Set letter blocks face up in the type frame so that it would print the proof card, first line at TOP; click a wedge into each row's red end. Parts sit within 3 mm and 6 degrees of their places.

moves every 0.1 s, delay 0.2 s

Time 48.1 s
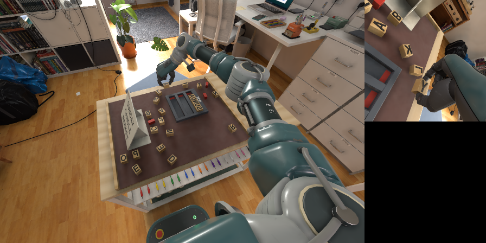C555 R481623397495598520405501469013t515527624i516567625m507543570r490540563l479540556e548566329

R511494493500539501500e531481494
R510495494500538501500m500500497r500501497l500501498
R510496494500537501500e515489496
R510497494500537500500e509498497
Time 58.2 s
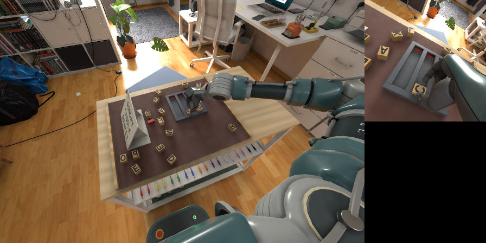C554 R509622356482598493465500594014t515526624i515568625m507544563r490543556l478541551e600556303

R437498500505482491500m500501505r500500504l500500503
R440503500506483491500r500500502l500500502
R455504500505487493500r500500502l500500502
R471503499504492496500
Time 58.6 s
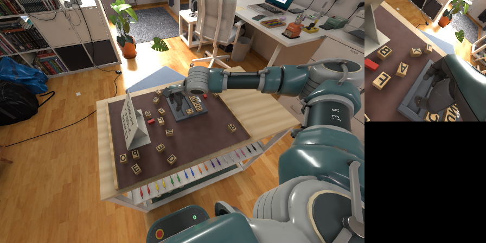C554 R490620357493600495447501585022t515521624i515573625m507543572r490541563l479539557e584555317

R488502499
R496501499501499500500r500499501
hold
hold
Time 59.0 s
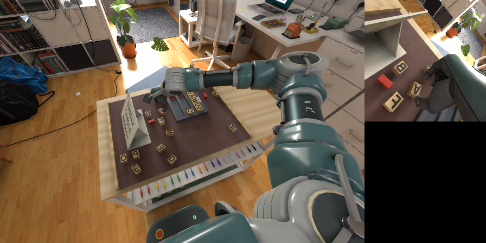C554 R477622358501600500436501577022t515521624i515573625m507544574r490541565l478539559e572556324

R499508499
R499516499499500500500
R500518499
R500514499t500502500i500498500
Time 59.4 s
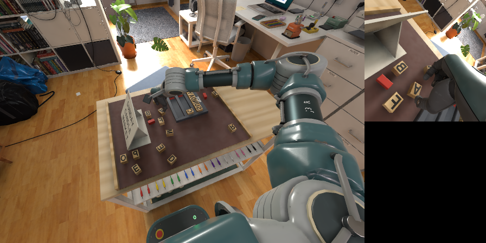C554 R477623358501600500436500577022t515521624i515573625m507544574r490540566l478539559e572556324

R500509499t500505500i500496500
hold
R499500499t500504500i500496500
Rt500504500i500496500
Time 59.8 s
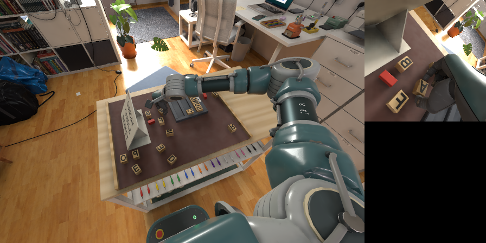C554 R477629358501600499436501577020t515522624i515571625m507544574r490540566l478539559e571560324

R500496498i500496500e501496500
R500491499t500502499i500498499e502493500
R500484499t501507498i501492498m500500498r500501498l501500499e502490500
R500480499500499500500t501513497i502487497m500500497r500500497l501500497
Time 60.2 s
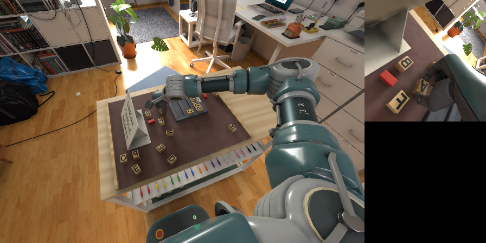C554 R477629358501600499436501577015t515526624i515568626m507544574r490540566l478539559e571559324

R504482500500494500500t501513497i502487497m500500497
R510489500500488500500t501514497m500500497r500500497
R519492501500479500500i501487497m500500497r500500497l500500498
R525492502500473500500m500500497l500500498
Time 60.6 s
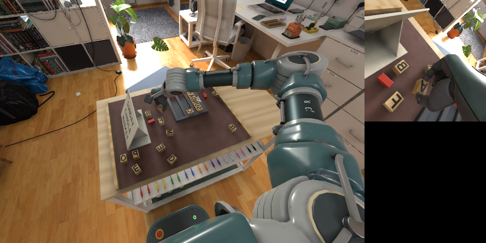C554 R478623358501600499434501575013t515527624i516567625m507544571r490540563l479540557e573555323

R527492504500470500500i501486496m500500497r500500497l500501498
R527495504500469500500e518496490
R527497504500468500500m500500497r500501497l500501498e514503491
R529499503500465500500
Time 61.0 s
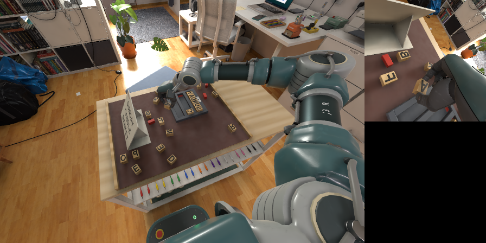C554 R488619359501600499410502543013t515527624i515567625m507544567r490540560l479540554e583552318

R531502502500463500500m500500497l500501498
R531503503500462501500m500501498r500501498l500501498
R528504502500466501500
R519503501500475500500
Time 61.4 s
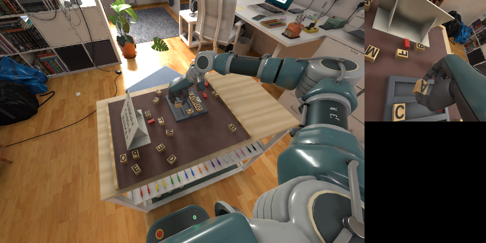C554 R499619361501600499400501502013t515527624i515567625m507544565r490541558l478541552e586555316

R511502500500485500500m500501499r499502499
R505501500500493499500
hold
hold
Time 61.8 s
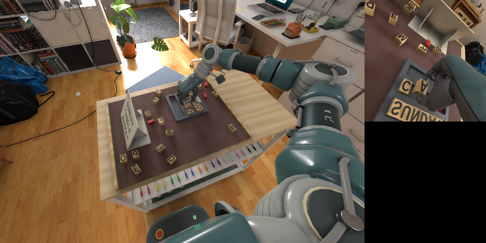C554 R508621362500600499406500466014t515527624i515567625m507545563r490542556l478542551e584559317

R499499498
R499501498
R500507498501499500500
R500513498
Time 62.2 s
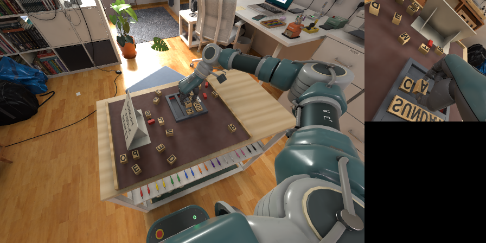C554 R508621362501600499407500464014t515527624i515567625m507546562r490543556l478542551e584559317

R500514498
R500512498e497503502
R500508497e499499501
R500504496
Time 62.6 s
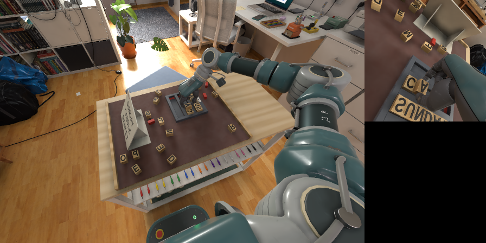C554 R508625361501600499407500463014t515527624i515567625m507546562r490543556l478542551e583560317

R500502496
Rt500508498i501492498
R500501499t500501500i500499500
Rt500499500i500501500
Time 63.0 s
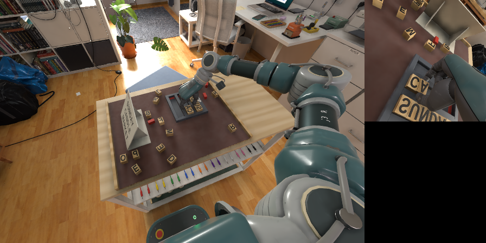C554 R509628361501600499407500463014t515527624i515567625m507546562r490543556l478542551e584560317

R499500499t501499500i500502500
R498496499t501498500i500502500
R499486499t501498500i500503500
R501479501500502500500t500496500i500504500
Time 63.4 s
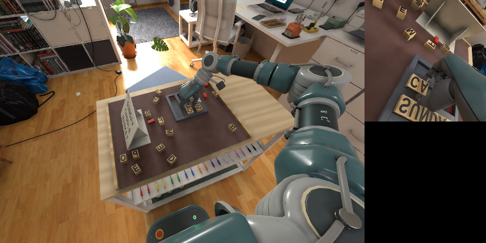C554 R509628361501600499407500463017t514525624i515568625m507546562r490543556l478542551e584560317

R507483505500509500500m500499505r500498504l500498504
R516491510500519500500m500499506l500499503
R527493518500531500500m500500506r500498507l501498506
R534492523500539500500m499500506l501500503
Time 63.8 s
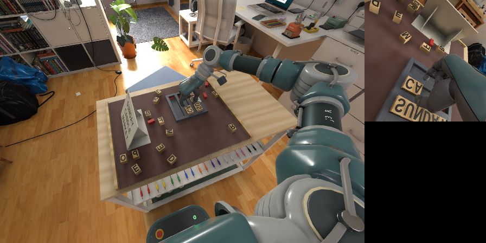C554 R509622362501600499405500468022t515522624i515572625m507545563r490542556l478541552e585558316

R537494526500543500500m499499505r500500504l500500503
R537497526500543500500r500500502l500500502e522491480
R536499526501543499500m500500502r500500502
R536501525501543499500m500500502r500500502
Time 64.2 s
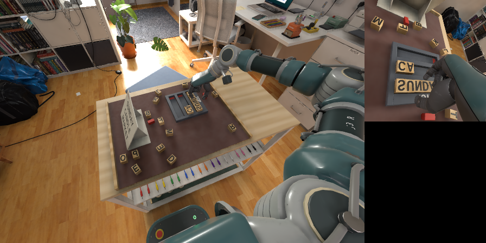C554 R522620371501600499402501518023t515521624i515573625m506544572r490541563l478540557e595556308

R536504525500544500500l501500501
R533506523500540500500
R524505517501529500500
R513503509501517499500l500499501
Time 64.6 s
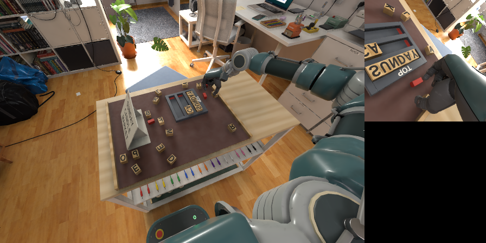C554 R539621383501600498436502577022t515521624i515573625m506543574r490541566l479540559e602553301

R505501503
R501499500500502500500
hold
hold
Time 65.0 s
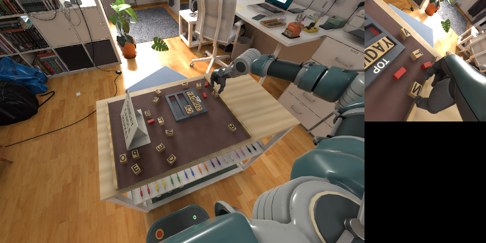C554 R545622387501600499454502589022t515521624i515573625m506543574r490541566l478539560e602554301

R499508498
R499516499
R499518499
R499514499501501500500t500503500i500497500
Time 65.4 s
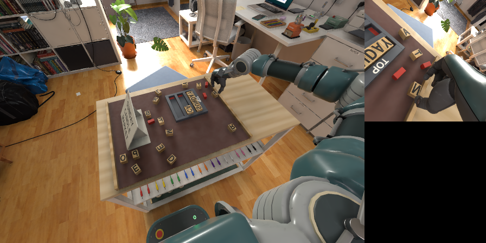C554 R545623387500600499454501589022t515521624i515573625m506543574r490541566l478539560e602554301

R499508498t500505500i500495500
R499504498
Rt500504500i500495500
Rt500504500i500495500
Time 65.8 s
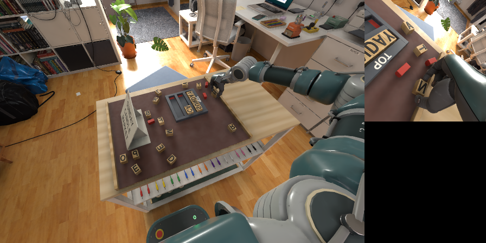C554 R545629387501600499455501589019t515523624i515572625m506543574r490541566l478539560e601555302

R499495499t501504499i501495499l501500499
R499491499t501509498i501491498m500500497r500500497l501501498
R499483498t501514496i502486496l501500497
R499479498500498500500m500500497r500500497l501500497
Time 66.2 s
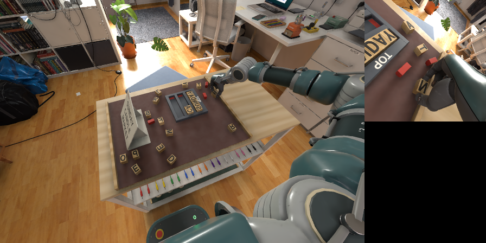C554 R545629387501600499455501589015t515526625i515568626m506543574r490541566l479539560e601555302

R493481496500493500500t501514496i502486496m500500497r500500497l501500497e501493500
R486488492500486500500m500500497r500500497
R475490486500474500500m500500497r500500497l500500498
R466491480500463499500m500500497r500500497l500500498
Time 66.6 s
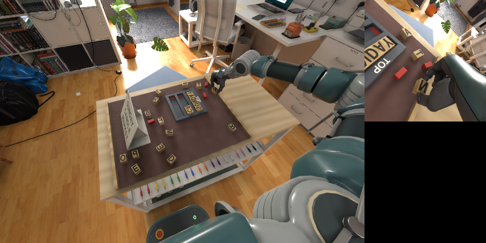C554 R543622386500600499449501586013t515527624i515567625m506543570r490540562l479539556e601553301

R460491478500457500500
R459494478500456500500m500500497r500501497l500501498
R460498478500456500500
R460501477500457500500m500500497e474506523
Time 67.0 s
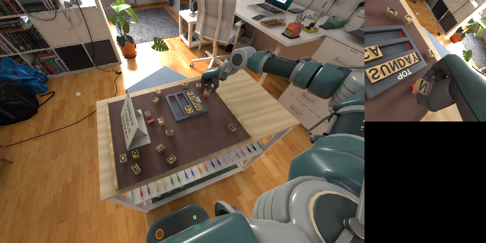C554 R531619380501600499417501556013t515527624i516567625m506544567r490540559l479539553e599554304

R460504477500457500500m500501498r500501499l500501499e468506526
R462505479500458500500e465508525
R470504484500468501500e470507520
R481504489500480501500r499501499l500501499
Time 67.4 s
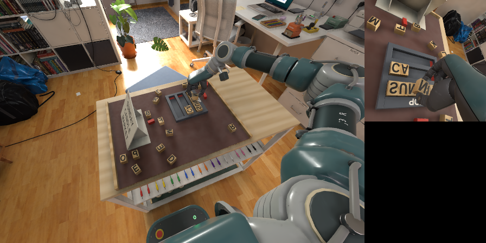C554 R515619371501600499400501498013t515527624i516567625m506544564r490541557l478540552e589556313

R492501494500490500500
hold
R500499499
hold
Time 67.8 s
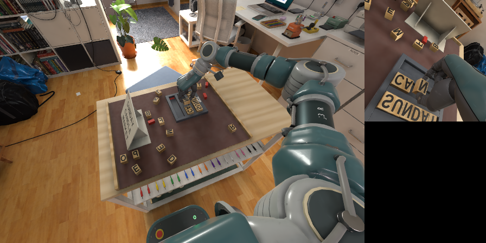C554 R506621367500600499406500465013t515527624i516567625m506544563r490542556l478542551e580559319

R500501499
R500506500500502500500
R501512500
R501514499
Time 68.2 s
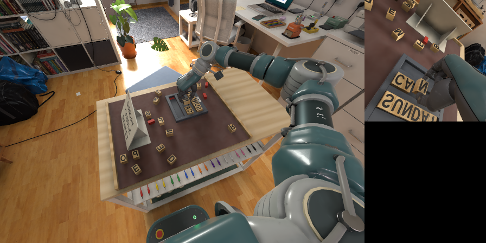C554 R506621367500600499406500465013t515527624i516567625m506544563r490542556l478542551e580559319

R500512498501501499500
R500509497
R501506496
hold
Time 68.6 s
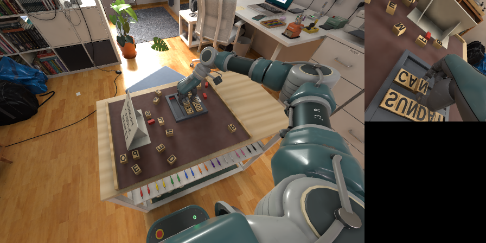C554 R507627367501600499406501467013t515528624i516567625m506544563r490542556l478542551e580561319

R501501498t501510498i501489497
R500501499t501503499i501496499
R500501499t500499500i500501500
Rt500499500
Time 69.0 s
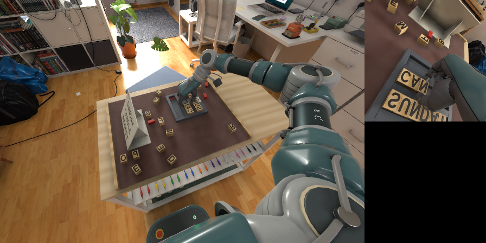C554 R507628366501600500406501467013t514528624i515568625m506544563r490542556l478542551e580561319

R499498499t500498500i500502500
R499489499t500498500i500502500
R498480497500499500500t500497500i500502500
R497481489498498500500t501496500i500502500m500500502r500499502l500499501
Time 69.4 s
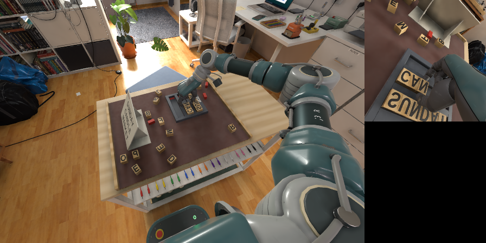C554 R507628366501600499406501467016t514526624i515570625m506544563r490542556l478542551e580561319

R495489479497496499500i500502500m500499506r501497503e502492500
R490493464494493497500m500498507r500498506l501498505
R487493451492490496500t500498500i500501500m500499507l501499504
R485494443491488495500m500500505r500500503l501499506
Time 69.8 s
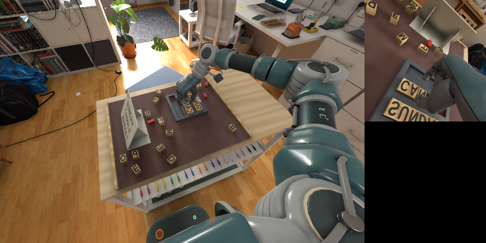C554 R506621361502600497407500463021t515522624i515572625m506544567r490540558l478541552e581558318

R486495442491488495500m500501504r500500502
R485497442491488495500r500500502l500499504
R485499442490489494500r500500502l500500502e491501505
R485502442491489494500r500500502e488499507
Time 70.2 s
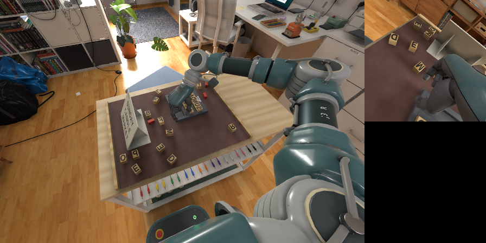C554 R500619338510598485414501448023t515520624i515573625m506543573r490540563l479539558e581557319

R486504442491488494500r500500502
R486506442492488493500
R486506445493489493500
R489506457494492495500
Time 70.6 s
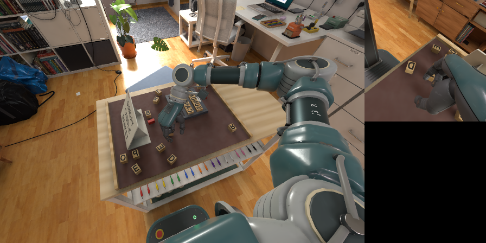C554 R495619314521595476424500435023t515520624i515573625m506544574r490540565l478539559e577557321

R492504472496495497500e487504505
R496501487e492498503
R499500495e497498501
R500500499500500500500e500500500
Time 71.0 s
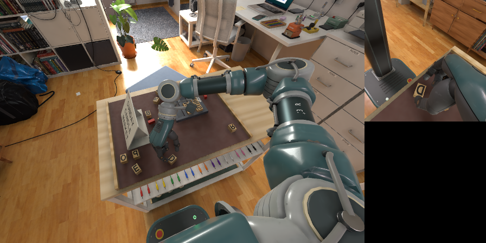C554 R491622299531591472432501427023t515520624i515573625m506544574r490540566l478539560e569561325

Re502502499
hold
hold
R499508499
